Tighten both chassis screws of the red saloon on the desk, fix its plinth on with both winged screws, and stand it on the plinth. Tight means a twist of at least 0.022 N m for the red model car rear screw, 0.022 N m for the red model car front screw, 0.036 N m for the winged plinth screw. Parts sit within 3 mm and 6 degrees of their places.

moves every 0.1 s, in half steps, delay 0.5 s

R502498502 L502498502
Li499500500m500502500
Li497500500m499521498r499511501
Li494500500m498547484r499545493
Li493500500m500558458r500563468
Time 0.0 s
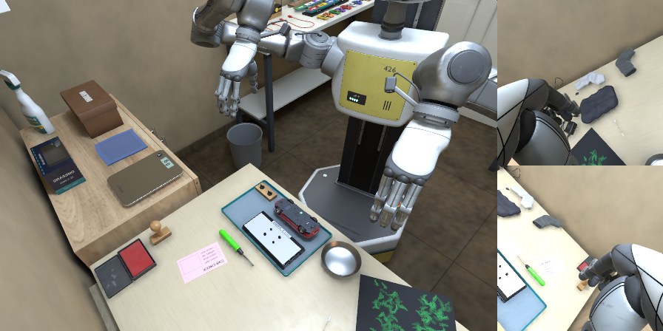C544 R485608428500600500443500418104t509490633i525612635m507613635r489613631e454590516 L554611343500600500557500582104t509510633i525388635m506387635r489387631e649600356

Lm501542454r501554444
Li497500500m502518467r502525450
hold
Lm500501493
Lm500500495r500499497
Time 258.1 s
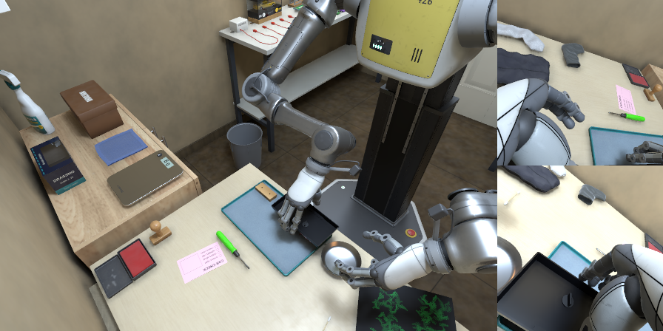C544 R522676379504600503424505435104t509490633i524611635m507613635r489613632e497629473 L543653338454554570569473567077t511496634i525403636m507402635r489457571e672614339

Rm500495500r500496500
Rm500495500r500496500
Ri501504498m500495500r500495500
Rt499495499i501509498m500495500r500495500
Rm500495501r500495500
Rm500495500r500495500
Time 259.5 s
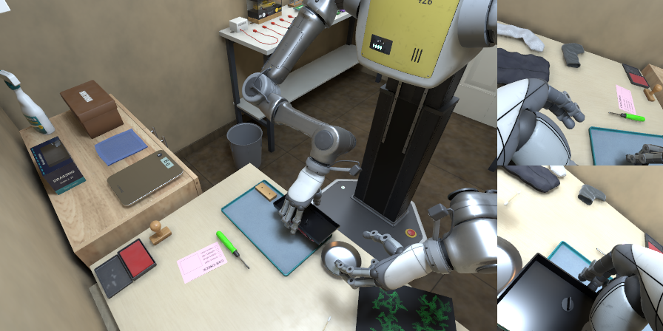C544 R522676379504600503424505435097t509490633i525610636m506596635r489596631e497629473 L543653338454554571569472567077t511496634i525403636m507402635r489457571e672614339

Rt500534500i499487501
Rt500534500
Rt499534500
Rt499534500
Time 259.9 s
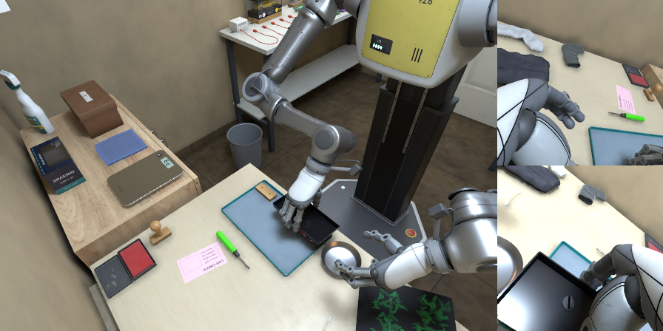C544 R522675380504600504424505435084t510500636i524600638m507599636r489600631e497629473 L543652338454554570569473567077t511496634i525403636m507402635r489457571e672614339

Rt499534500
R498492502t499534500
R498480502t499534500
R496460503498500500500t499534499r500499500
R495444505495502497500t499517495i500493499m500496500r500496500
R486434511489506486500t502526487i500476492m500479498r500492500e477486520
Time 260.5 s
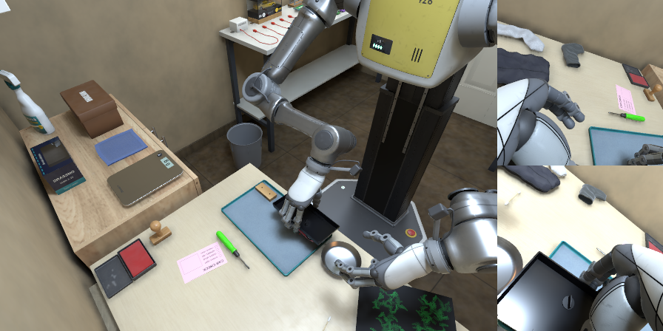C544 R522676380504600504424506435083t510499635i524599638m507598635r489600631e497629473 L543653338454554570569473567077t511496634i525403636m507402635r489457571e672614339

R478446514484508479500t501522489r500490500e474490537
R484472511t501520490i499478492m499476497r500489500e485496527
R493492505t496480508i501504503m500506503r499500500
Rt496480510i501505504m500508504r499500500
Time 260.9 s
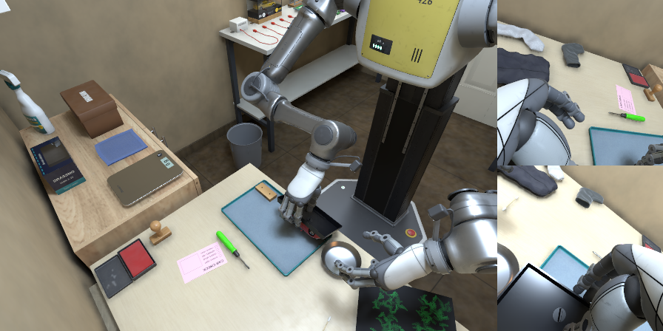C544 R522669380505600502424505436034t516533635i524586639m506582634r489598631e496627473 L543653338454554571569472567077t511496634i525403636m507402635r489457571e672614339

Rt497484508i501503503m501506503r500498500
Rt500499502i501496501m500496501r500495500
R501498504t501505500i500494500m500494500r500495500
Rt501506500i500494500m500494500r500495500
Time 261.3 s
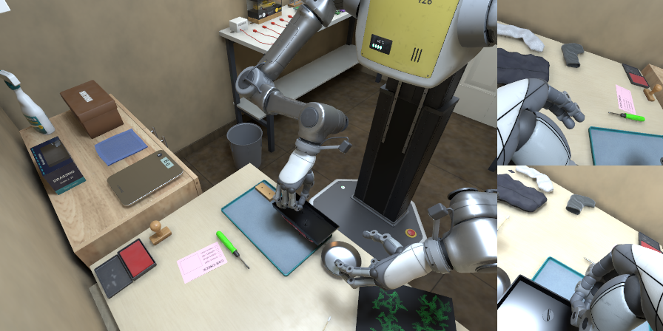C544 R519662381515599495422508438000t520554625i523564632m506559632r489587631e492626478 L543652338454554570569473567077t511496634i525403636m507402635r489457571e672614339

Rt501505500i500493500m500494500r500495500
Rt501504500i500494500m500494500r500495500
Rt501504500i500493500m500494500r500495500
Rt500505498i499495498m500497499r500494500
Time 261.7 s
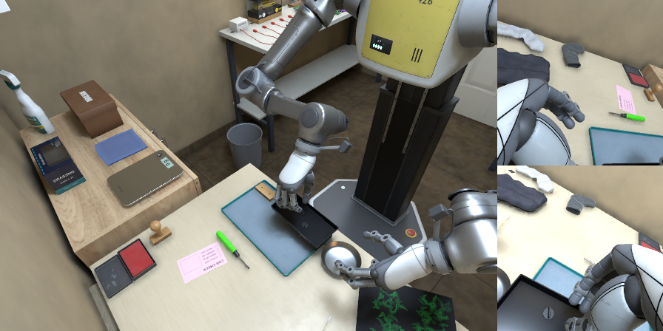C544 R519662381514599495422508438011t516538635i525565636m506564636r488585631e492626478 L543653338454554570569472567077t511496634i525403636m507402635r489457571e672614339

Rt502519493i498487495m500494497r500492500
R502500502t501515494i498493496m500498498r500496501
R504504501501498506500t497489503i502516504m500514503r500513503
R508508501502498510500t492456503i501543503m502545504r500527502
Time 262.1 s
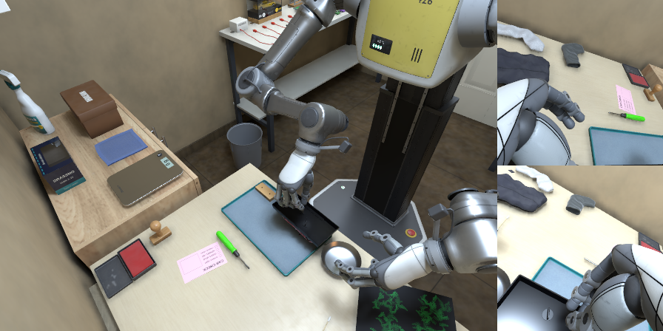C544 R519662381514599495422508438000t517543635i525559636m507558636r488580631e492626478 L543653338454554571569472567077t511496634i525403636m507402635r489457571e672614339

R512510500503498514500t491445500i503550500m500550502r500532500
R512512498503496514500t493456496i498539495r500522498
R512512498503496514500m499520496r500516497
R510510498502498512500m499509497r500508498
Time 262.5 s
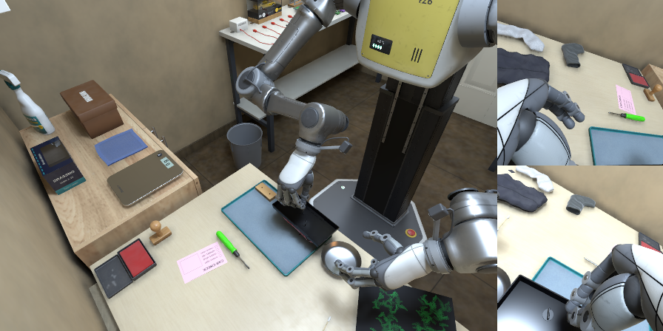C544 R519662381514599495422508438000t518547633i525557636m507555635r488573632e492626478 L543653338454554570569472567077t511496634i525403636m507402635r489457571e672614339

R508508501502498510500
R506506501501498506500
hold
hold
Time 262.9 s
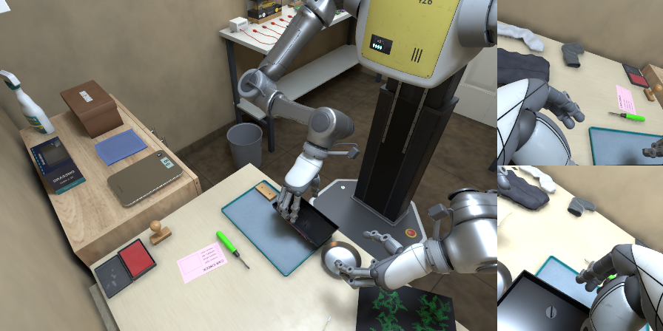C544 R521664380505600497423502436096t509494634i526607637m507606638r488607633e494626475 L543653338454554570569472567077t511496634i525403636m507402635r489457571e672614339

hold
hold
hold
hold
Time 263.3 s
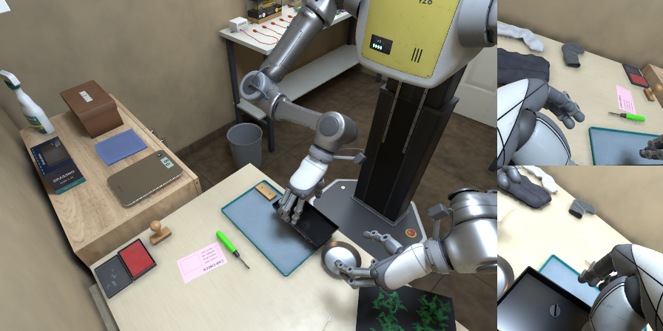C544 R522666380499600499424498435104t509490633i524607636m506613635r488613631e496627472 L543653338454554570569472567077t511496634i525403636m507402635r489457571e672614339

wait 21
R500508502501500504500t500503501m500499500r500498500
R502518502499502508500t500502501i501503499m500498500
R503528504498502511500
R503532504498502511500
R500530502498500509500e508506497
R500526502499500504500e504502497
R498520502
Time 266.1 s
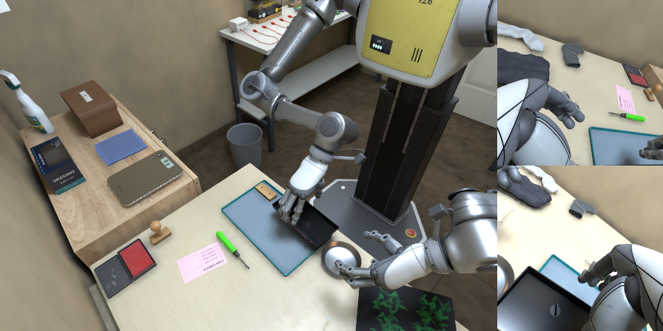C544 R522668380497600499424497435103t509491633i524607636m506612635r488612631e496627472 L543653338454554570569472567077t511496634i525403636m507402635r489457571e672614339

R500514502
R500506502
hold
hold
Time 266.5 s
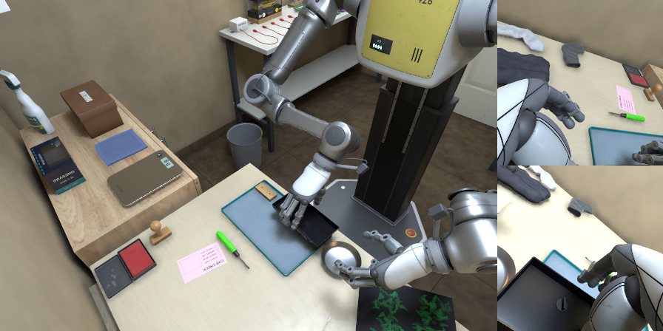C544 R522674380490599498424491436101t509492634i525607636m506611635r488611631e498629472 L543653338454554570569472567077t511496634i525403636m507402635r489457571e672614339

Rt500502500i500504499m500498500r500499500
Rt501505500i500501499m500495500r500495500
Rt501505500i500500499m500495500
Rt501504500i500498499m500495500r500495500
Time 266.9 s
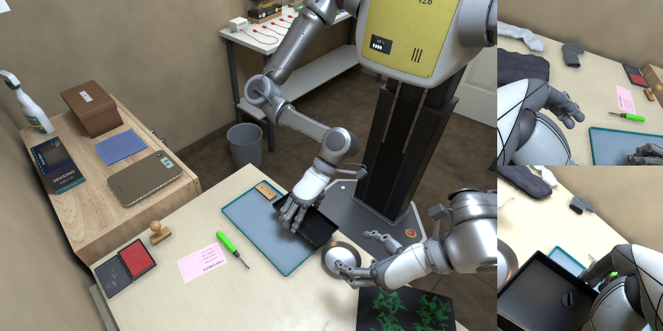C544 R522677379490599498424491436101t509492634i525607636m506611635r488611631e499630472 L543653338454554570569472567077t511496634i525403636m507402635r489457571e672614339

Rt501505500i500496499m500495500r500495500
Rt501505500i500495500m500495500r500495500
Rt501505500i500494500m500495500r500495500
Rt500501500i500494500m500499500r500495500
Rt500502500i500499500r501500500
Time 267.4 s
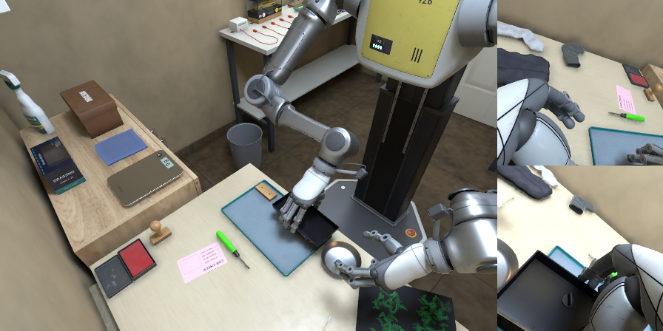C544 R522677379490600498424491436094t510496634i525607636m506607635r488607631e499630472 L543653338454554571569472567077t511496634i525403636m507402635r489457571e672614339

Rt501517501i500493501m500496500r500498500
Rt502533499i499485501m500491500r500496500
Rt503542496i499478501m500488500r500494500
Rt503541495
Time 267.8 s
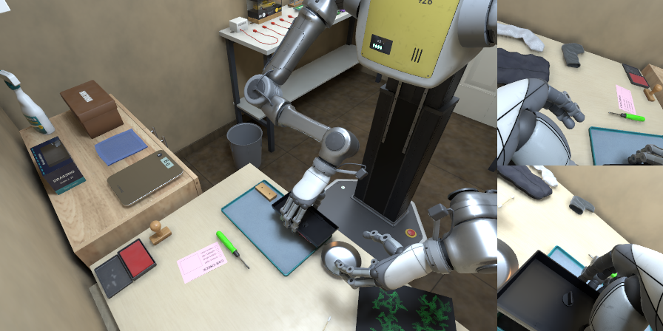C544 R522677379490600498424491436085t510500633i525602635m506602635r488602631e499630472 L543653338454554571569472567077t511496634i525403636m507402635r489457571e672614339

Rt503541495i499478500m500487499r500493501
Rt503541495
Rt503541495
Rt503541495r500494500
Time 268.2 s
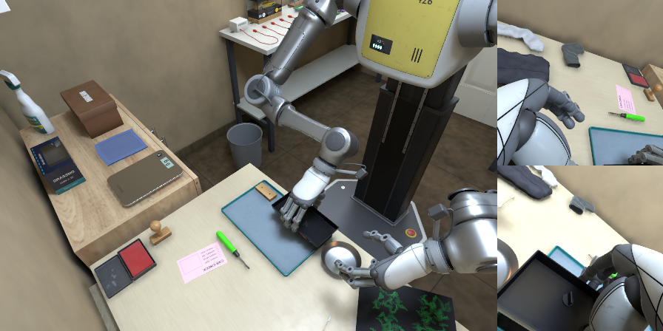C544 R522677380490600498424491436082t511502634i525601635m506601635r489601631e499630472 L543653338454554570569473567077t511496634i525403636m507402635r489457571e672614339

Rt503541495
Rt503541495
Rt503541495
R500496502t503541495
R500492502t503541495
R500480502t503541495
R500466502t503541495
R497450505497502496500t503541495
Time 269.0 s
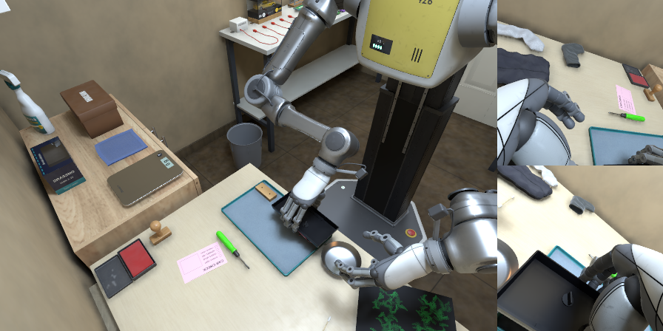C544 R522677380490600498424491436082t511502634i525600636m506601635r489601631e499630472 L543653338454554570569472567077t511496634i525403636m507402635r489457571e672614339

R489438508494504491500t503541495e479484508
R476434515484506479500t503541495e470486536
R463438519476508468500t503541495e465494565
R456446524472510460500t503541495e471502583
R456452524472512458500t503541495e477504586
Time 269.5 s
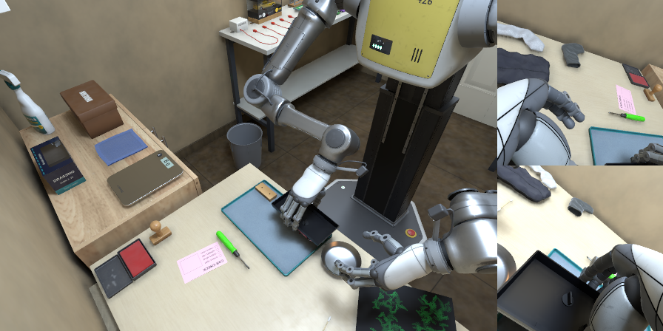C544 R522673379490600498424491436082t511502634i525600636m506601635r489601631e498629472 L543653338454554571569472567077t511496634i525403636m507402635r489457571e672614339

R458454524472512458500t503541495e485504586
R457456522470512459500t503541495e491506585
R457460522470512461500t503541495r500493501e497506584
R460464524470512461500t503541495e502508579
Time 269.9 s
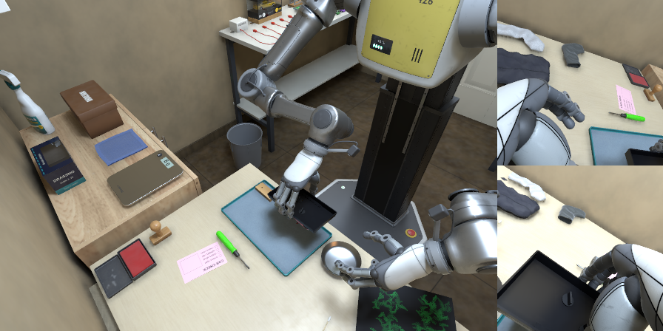C544 R518661381504599488420496440082t511502634i525600636m506601635r489601631e493627479 L543653338454554571569472567077t511496634i525403636m507402635r489457571e672614339

R459468522470510459500t503541495
R461472521470510459500t503541495r500494500 L497496505502500500500
R463476519472512458500t503541495 L484490515509498502500
R465482519472512458500t503541495 L469484528518494507500
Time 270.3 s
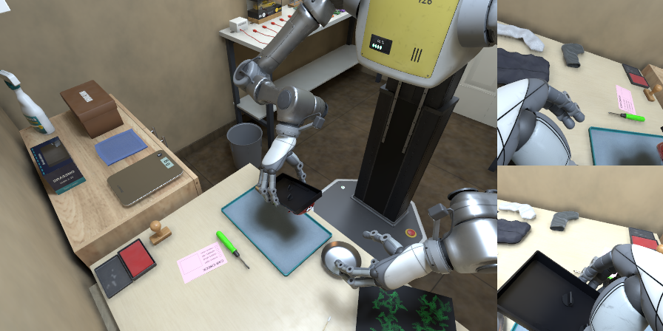C544 R509651385534587464416511447082t511502634i525600636m506601635r489601631e489628502 L543653338454554571569472567077t511496634i525403636m507402635r489457571e672614339

R464486517470512459500t503541495 L453476541528492509500
R466490516470512459500t502541495 L440468550536490510500
R468494514472512458500t502541495 L429464556541488513500
R470496512472512460500t502541495r500493501e522510531 L424462563543486514500
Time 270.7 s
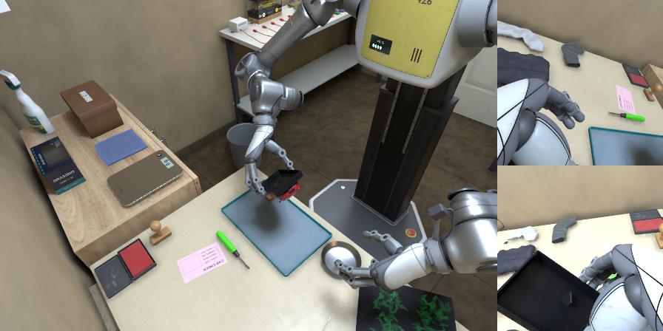C544 R502644388554564445418525449082t511502634i525600636m506601635r489601631e492630516 L543652338453553571569472566077t511496634i525403636m507402635r489457571e671614339

R474498511475510464500t502541495 L423466567541488513500
R479498510478510469500t502541495 L427472568535490512500
R483496509481508475500t502541495r500494500 L437482567522492508500
R489498506487506482500t502541495 L448490560511496504500
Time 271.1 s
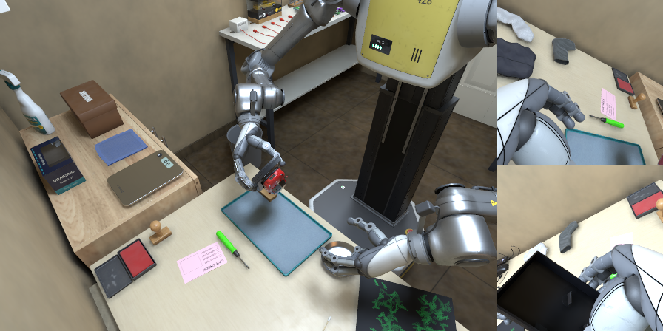C544 R495640390563533430423539449082t511502634i525600636m506601635r489601631e497634526 L532646347446533577567462563077t511496634i525403636m507402635r489457571e663624343

R494496503494504491500t502541495 L460496550
Rt502541495r500493501 L472500538
R502498502500500500500t502541495 L486500523
Rt502541495
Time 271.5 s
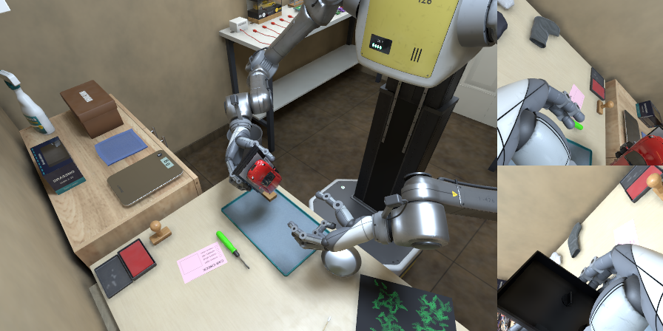C544 R490639391563505422431548447082t511502634i525600636m506601635r489601631e501635530 L515639361438507578566451557077t511496634i525403636m507402635r489457571e650637352

Rt502541495r500494500
Rt502541495
Rt502541495
Rt502541495r500493501
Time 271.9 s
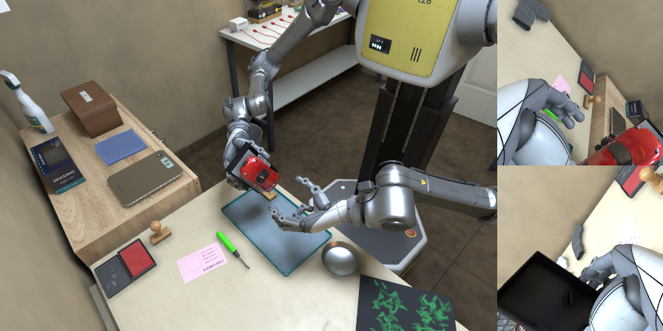C544 R488638392561498421432550446082t511502634i525600636m506601635r489601631e501636531 L508639369438504578566450556077t511496634i525403636m507402635r489457571e644642357

R504496499t502541495 L504500499
Rt502541495
R504496499t502541495r500494500
Rt502541495
